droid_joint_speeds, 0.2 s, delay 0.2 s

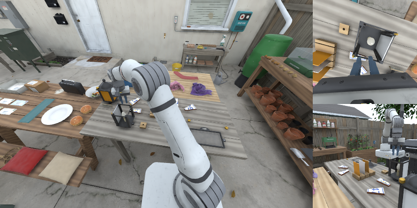R joints -43 40 77 -1 63 26, 526 426 225, 1 0 -100, -28 96 -1, 20. Torso joints 577. Base. Camera 4 155 760, 69 5 -72, 7 -100 0

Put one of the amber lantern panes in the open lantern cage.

[0.24, -0.10, 0.19, -0.01, -0.11, -0.97, 0.82, 0.000, 0.000, 0.000, 0.00]
